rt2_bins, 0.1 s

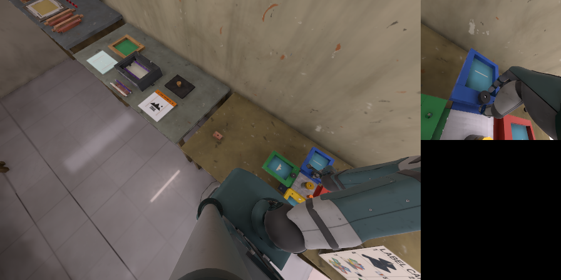R 446 -157 943, -1 -4 -100, 94 -35 0, 23, tips 14 20 124, 15 73 125, 7 43 74. Base. Camera -18 210 1726, 27 24 -93, 66 -75 0

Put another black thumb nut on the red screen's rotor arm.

0 128 128 137 128 128 128 185 129 125 128 128 131 128 128 128 128 128 128 128
